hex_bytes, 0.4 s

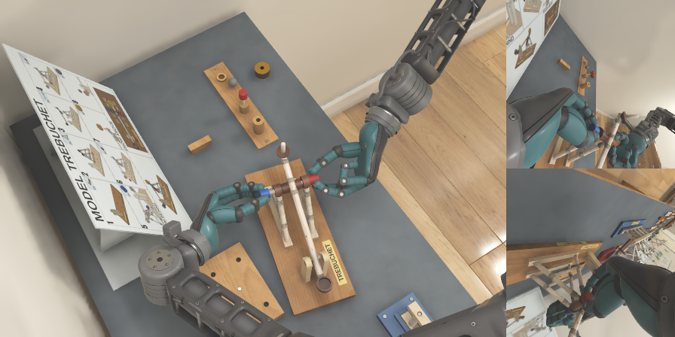R 78 968 485, -95 0 -31, 27 50 -82, 10, tips 15 33 124, 24 60 125, 6 57 125, -10 43 56. L -26 969 450, 95 1 31, 28 -50 -82, 10, tips 16 -34 124, 24 -60 126, 6 -58 125, -10 -43 56. Base. Camera 1108, -3 89 46, 100 4 0

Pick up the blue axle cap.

800800800800800800FFF8008008008008008008008008008008008007FA806835800800800FFF800800800800800800800800800800800800800800800
